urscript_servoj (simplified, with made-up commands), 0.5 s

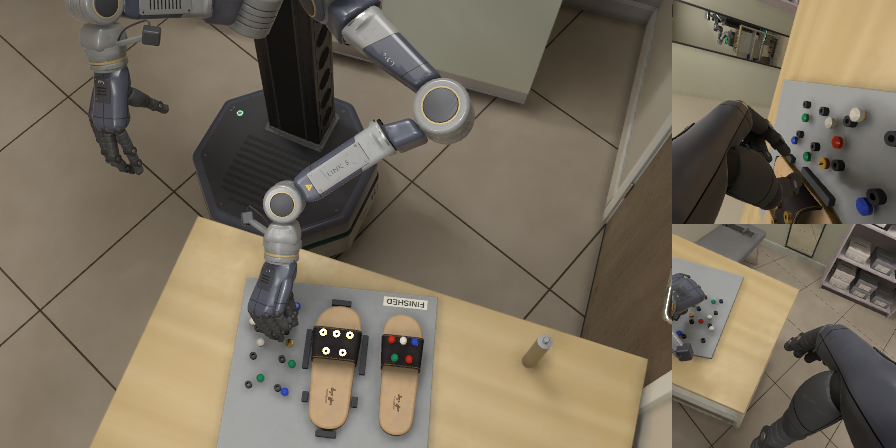R joints -76 82 57 107 -59 -102 -14, 436 38 287, -11 32 -94, 99 10 -8, 96, tips 15 -12 123, 21 106 124, 4 106 125, -13 107 122, -28 104 102. L joints 59 83 -112 95 20 -52 49, 585 350 74, 24 50 -83, -96 23 -14, 11, tips 15 -28 124, 15 -65 126, 6 -44 74, -10 -40 66, -21 -39 60. Torso joints 500. Camera 895 626 1382, -37 -19 -91, -42 91 -2
right: servoj([-1.3272, 1.4328, 0.9978, 1.8607, -1.0298, -1.7722, -0.2500])
right: rq_move(0)
right: set_thumb([0.015, -0.012, 0.123])
right: set_index([0.021, 0.106, 0.124])
right: set_middle([0.004, 0.106, 0.125])
right: set_ring([-0.013, 0.107, 0.122])
right: set_little([-0.028, 0.104, 0.102])
left: servoj([1.0277, 1.4505, -1.9550, 1.6518, 0.3406, -0.9056, 0.8541])
left: rq_move(226)
left: set_thumb([0.015, -0.028, 0.124])
left: set_index([0.015, -0.065, 0.126])
left: set_middle([0.006, -0.044, 0.074])
left: set_ring([-0.010, -0.040, 0.066])
left: set_little([-0.021, -0.039, 0.060])
set_torso([0.500])

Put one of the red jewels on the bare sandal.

right: servoj([-1.3317, 1.4212, 1.0077, 1.8673, -1.0200, -1.7646, -0.2507])
left: servoj([0.9591, 1.4571, -2.0625, 1.5837, 0.3216, -0.8209, 0.7054])
left: rq_move(225)
left: set_middle([0.006, -0.044, 0.073])
left: set_little([-0.021, -0.039, 0.059])
set_torso([0.505])
